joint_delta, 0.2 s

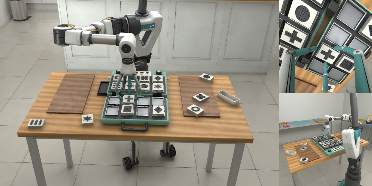R joints 124 64 -104 127 100 -89 85, 531 -271 66, 2 0 -100, 92 -40 2, 71, tips 0 -41 199, 36 21 199, -36 21 199. Torso joints 201. Base. Camera 1865 -729 976, -79 31 -53, 36 93 0

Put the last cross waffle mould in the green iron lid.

R520496495491516494493493t500502500i498499500m501499500 B500500500
